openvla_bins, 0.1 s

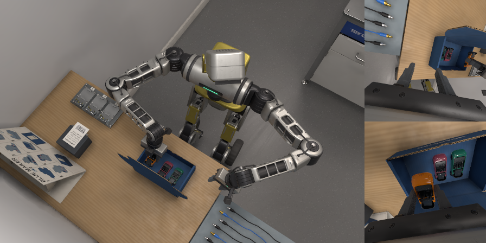R -134 162 1554, -11 57 81, 85 48 -22, 42. L 143 263 1428, -42 26 87, -77 -62 -18, 50. Base. Camera 1615, -3 -38 -92

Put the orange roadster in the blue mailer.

128 132 137 128 128 128 84 128 128 128 128 128 128 115 128 128 128
